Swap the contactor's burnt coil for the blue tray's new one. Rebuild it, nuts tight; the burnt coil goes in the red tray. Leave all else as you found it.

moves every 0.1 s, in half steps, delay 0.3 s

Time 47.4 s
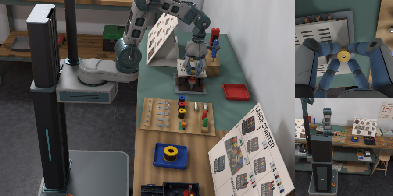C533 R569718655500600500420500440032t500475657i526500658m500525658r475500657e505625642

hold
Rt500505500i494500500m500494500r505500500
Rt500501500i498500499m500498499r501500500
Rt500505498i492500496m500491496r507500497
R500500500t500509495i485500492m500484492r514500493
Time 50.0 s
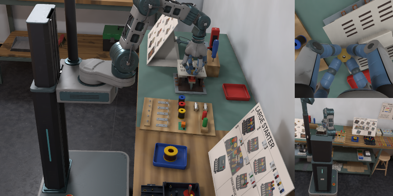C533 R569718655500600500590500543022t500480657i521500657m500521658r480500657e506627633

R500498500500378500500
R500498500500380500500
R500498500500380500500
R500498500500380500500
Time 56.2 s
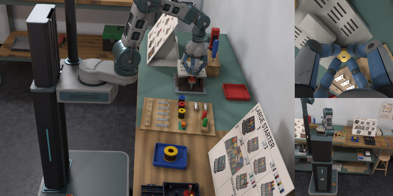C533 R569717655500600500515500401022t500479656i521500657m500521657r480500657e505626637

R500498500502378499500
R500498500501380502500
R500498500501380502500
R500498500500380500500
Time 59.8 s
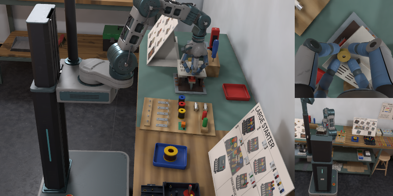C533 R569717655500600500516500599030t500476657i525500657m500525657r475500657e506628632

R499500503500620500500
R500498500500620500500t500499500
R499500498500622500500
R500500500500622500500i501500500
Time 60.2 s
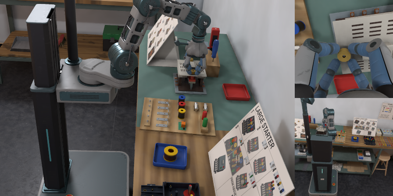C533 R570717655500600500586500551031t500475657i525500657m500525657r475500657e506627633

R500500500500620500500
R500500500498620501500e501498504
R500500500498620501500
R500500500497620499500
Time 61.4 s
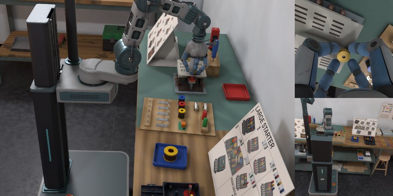C533 R570717655500600500450500413031t500475657i526500657m500525657r475500657e505625639

hold
hold
Rt500505500i495500500m500495500r504500500
hold
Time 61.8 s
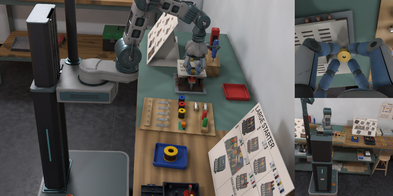C533 R570717655500600500420500440031t500475657i526500657m500525657r475500657e504625641

Rt500505500i495500500m500495500
Rt500499500i499500500m500501500r504500501
Rt500503499i495500498m500494498r504500499
Rt500508496i488500494m500487494r510500495
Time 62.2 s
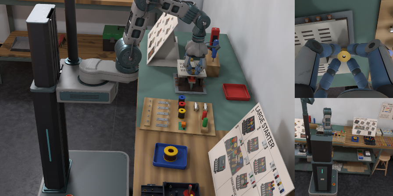C533 R570717655500600500420500440025t500478658i522500658m500522658r477500657e504625641

Rt500511495i484500492m500483492r514500492
Rt500508496i487500494m500487493r511500494
R500500500500496500500m500487494
R500500500500468500500e501502490
R500498500500436500500i488500495
R500498500502406499500i487500494m500486493r512500494
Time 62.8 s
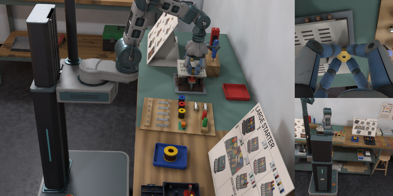C533 R570717655500600500421500439023t500479657i521500657m500521657r479500657e504625641

R500500500502390499500t500509496i486500493m500484492r514500493
R500498500502382499500t500510495i484500492m500483491r515500492
R500498500500380500500t500511495i483500491m500482491r516500492
R500498500500378500500
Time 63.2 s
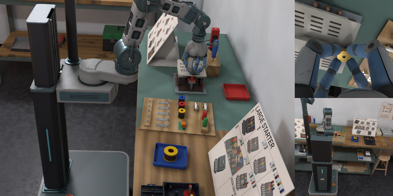C533 R570717655500600500461500408023t500480657i521500657m500521657r479500657e505625639

R500498500501378502500
R502498499501380502500
R502498499503380501500
R500498500502380499500
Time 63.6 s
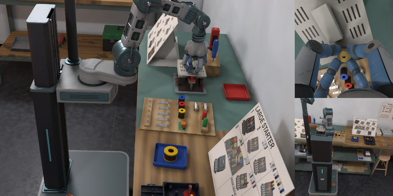C533 R569717655500600500546500411022t500480657i520500657m500521657r479500656e505626637

R500498500502378499500e502506484
R500498500500378500500
R502498499501380502500
R502498499501380502500
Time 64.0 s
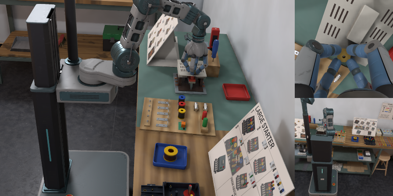C533 R569717655500600500598500478022t500480657i520500657m500521657r479500656e505626635

R500498500502380499500
R500498500502380499500
R500498500500378500500
R500498500500378500500
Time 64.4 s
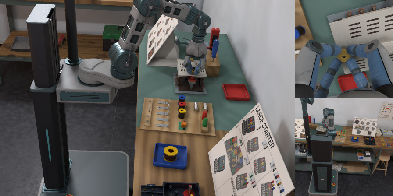C533 R569717655500600500579500561022t500480657i520500657m500521657r479500656e506627632

R500498500500380500500
R500498500500380500500
R500498500500380500500
R500498500503378501500
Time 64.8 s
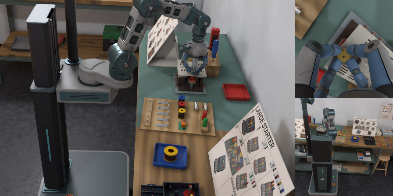C533 R569717655500600500503500600022t500480657i520500657m500521657r479500656e506628631

R500498500503382501500
R500498500500396500500
R500498500499416498500
R500498500500450500500
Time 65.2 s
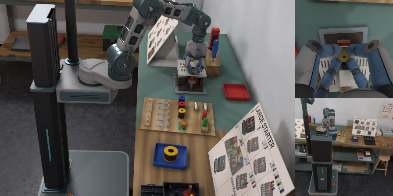C533 R569717655499600501425499567022t500480657i520500657m500521657r479500656e506629630

hold
hold
hold
R500498500500504500500t500505498i492500496m500491496r508500496
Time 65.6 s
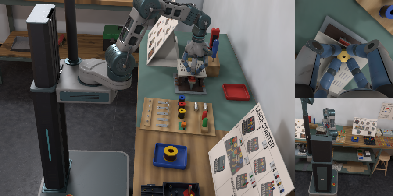C533 R569717655499600500402499522022t500480657i520500657m500521657r479500656e506629630

R500498500500506500500t500501500i500500499m500500499r501500500
R500498500500508500500t500498500i502500500m500502500r498500500
R500500500500512500500t500497500i502500500m500502500r498500500
R500500500500530500500
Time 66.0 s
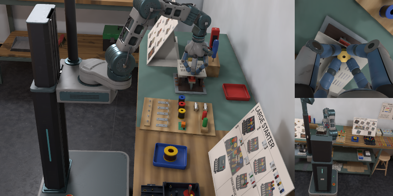C533 R570717655499600500403499524023t500479657i521500657m500521657r479500657e506629630

R500500500500554500500e499502496
R500500500500582500500
R499500498500604500500
R498500501498616501500m500501500
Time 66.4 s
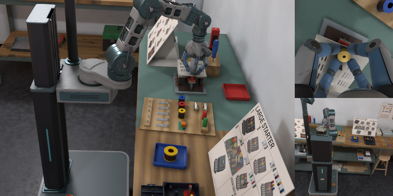C533 R570717655500600500408500540028t500477657i524500657m500524657r477500657e506629630

R498500501498620501500t500499500i501500500r499500500
R500500500498620501500
R500500500498618501500m500501500r498500500
R500500500498618501500t500499500i501500500
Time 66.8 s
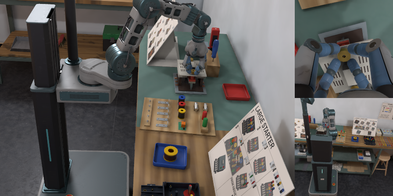C533 R569717655500600500460499592029t500476657i524500657m500524657r477500657e506629630

R500500500497618499500
R500500500499618498500r499500501e498500501
R500500500500620500500r500500501
R501500497500620500500
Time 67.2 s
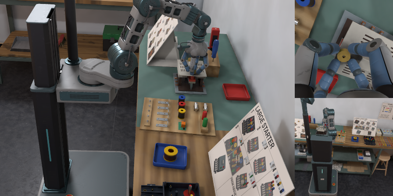C533 R569717655499600500544500590031t500475657i525500657m500525657r475500657e506628632

R500500500500618500500
R501500502500618500500
R500498500498618501500
R500500500498618501500i501500501
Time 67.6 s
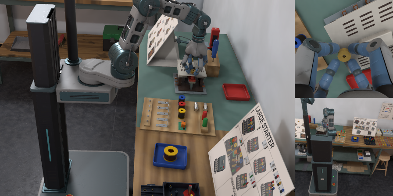C533 R570717655500600500597500524032t500475657i525500657m500525657r475500658e506627633

R500500500500618500500
R499500498499620498500e498498504
R500498500497620499500
R500500500498618501500
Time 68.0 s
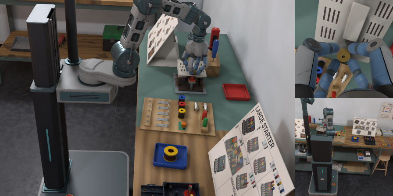C533 R570717655499600500582500442032t500475657i525500657m500525657r475500658e505626635

R500500500500618500500
R500500500500618500500
R500500500499616498500
R498500501497602499500
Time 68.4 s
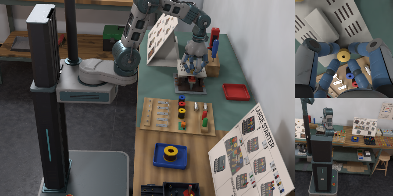C533 R570717655499600500509500400031t500475657i526500658m500525657r475500658e505626637

R500500500498582501500
R500500500500548500500
hold
R500500500500502500500
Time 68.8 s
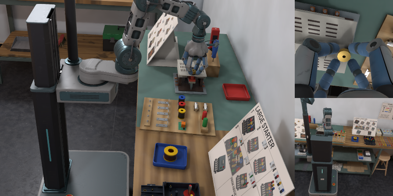C533 R569717655500600500436500423031t500475657i526500658m500525657r475500658e504625640

hold
hold
hold
Rt500504501i494500500m500495500r506500500
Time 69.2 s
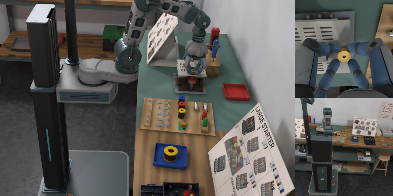C533 R570717655500600500426500433031t500475657i526500658m500525657r475500658e504625641

hold
Rt500505500i494500500m500495500r506500500
Rt500506500i494500500m500499500r501500500
Rt500501499i498500499m500499499r502500499
Rt500505497i491500495m500491496r510500495
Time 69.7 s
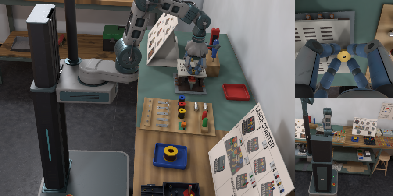C533 R570717655499600500426500433025t500478658i522500658m500522658r479500658e505625641

Rt500509495i485500492m500484493r517500492
Rt500512494i480500489m500480490r521500489
R500498500500496500500i481500490m500482491r520500490
R500498500500468500500
R500498500500436500500m500482491e500502486
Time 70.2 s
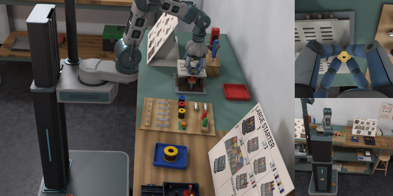C533 R570717655499600500426500433021t500480657i520500658m500521657r480500658e505625641

R500498500502408499500
R500498500502392499500
R500498500502384499500
R500498500502382499500
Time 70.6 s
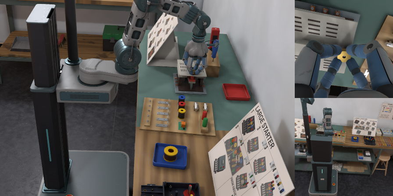C533 R570717655499600500450500413020t500481657i520500657m500520657r480500657e505625639

R502498499503380501500
R502498499501380502500
R502498499500382500500
R500498500502382499500
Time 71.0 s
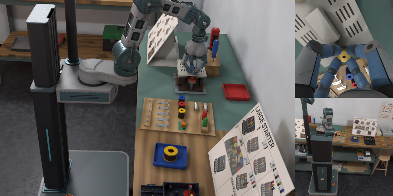C533 R569717655500600500531500405020t500481657i520500657m500520657r480500658e505626637

R502498499502382499500
R502498499501380502500
R502498499501380502500
R502498499502382499500
